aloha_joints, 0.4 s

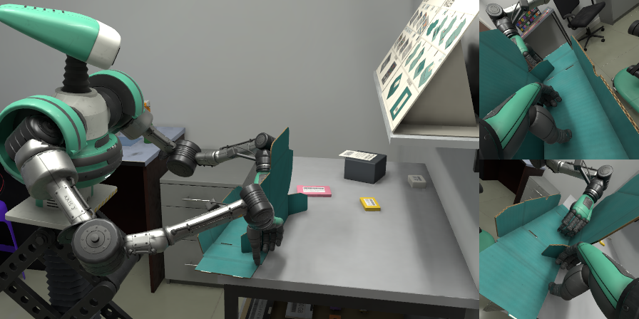R joints 50 32 -38 84 85 -80 -58, 520 -103 24, 1 10 -99, 3 99 10, 38, tips 15 19 125, 21 74 126, 4 71 125, -12 76 122, -28 77 109. L joints 42 25 -28 91 70 -91 -53, 494 96 17, -1 0 -100, -5 100 0, 59, tips 14 -7 124, 21 -83 125, 4 -78 125, -12 -86 121, -27 -88 109. Torso joints 258. Base. Camera 667 -1266 636, -16 94 -30, 99 16 -1
[0.738, 0.438, -0.494, 1.581, 1.227, -1.584, -0.924, 0.61, 0.014, -0.007, 0.124, 0.021, -0.083, 0.125, 0.004, -0.078, 0.125, -0.012, -0.086, 0.121, -0.027, -0.088, 0.109, 0.873, 0.562, -0.667, 1.463, 1.483, -1.402, -1.019, 0.40, 0.015, 0.019, 0.125, 0.021, 0.074, 0.126, 0.004, 0.071, 0.125, -0.012, 0.076, 0.122, -0.028, 0.077, 0.109, 0.258, 0.000, 0.000, 0.000]

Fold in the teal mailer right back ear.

[0.740, 0.431, -0.507, 1.557, 1.217, -1.579, -0.929, 0.66, 0.016, -0.012, 0.124, 0.021, -0.087, 0.125, 0.003, -0.093, 0.127, -0.013, -0.086, 0.121, -0.028, -0.089, 0.109, 0.954, 0.448, -0.772, 1.425, 1.385, -1.435, -0.958, 0.44, 0.015, 0.018, 0.125, 0.021, 0.076, 0.126, 0.004, 0.078, 0.126, -0.012, 0.075, 0.122, -0.028, 0.078, 0.109, 0.257, 0.000, 0.000, 0.000]
